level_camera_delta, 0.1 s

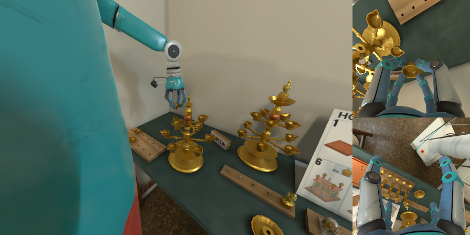R 248 166 -122, 0 100 0, -57 0 82, 126, tips 0 -73 123, 72 0 123, 0 72 123, -72 0 123. L -1 204 509, 7 100 1, -92 6 39, 27, tips 0 19 123, 20 0 123, 0 -21 123, -20 0 123. Base. Head 60 28. Camera 417, 0 47 88, 100 0 0

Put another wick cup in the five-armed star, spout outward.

R500500500500500500500 L533477463501543497485t500490496i487500494m500513494r513500494 B500500500
